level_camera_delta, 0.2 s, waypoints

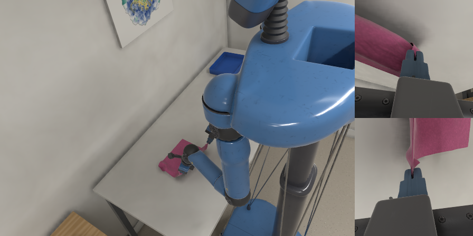R -3 1178 1041, -38 92 13, -76 -39 51, 2. L -165 1195 865, -31 93 21, -39 8 -92, 2. Base. Camera 2086, -11 68 73, 99 16 0

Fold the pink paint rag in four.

R515523491498500498498 L512518492499499498498 B500500500
